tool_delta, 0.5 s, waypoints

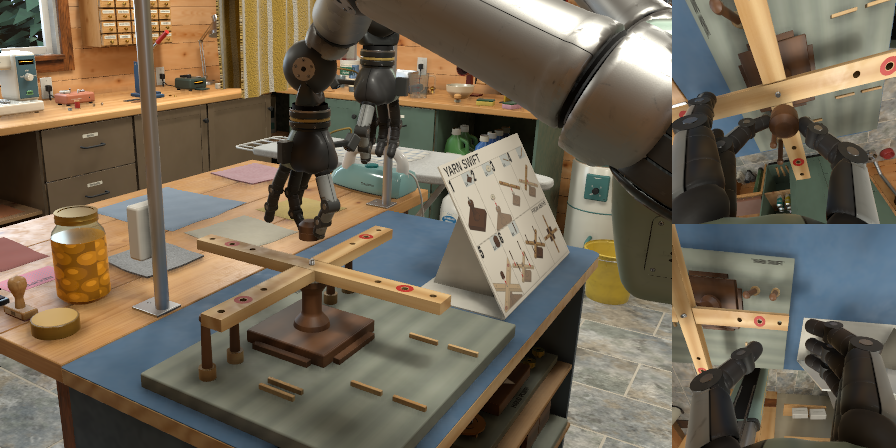R 69 253 1210, -2 100 0, 41 1 91, 48, tips 0 -34 145, 23 31 146, 0 32 147, -23 32 147. L -35 324 999, 0 100 0, 61 -1 -79, 27, tips 0 24 145, 23 -79 145, 0 -21 146, -23 -79 145. Base. Camera 548, 0 31 95, 100 -2 0

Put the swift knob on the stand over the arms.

R502514494499500500500t500500500i500500500m500500500r500500500 L508493510501501493486t500485494i500500500m500523491r500500500 B500500500
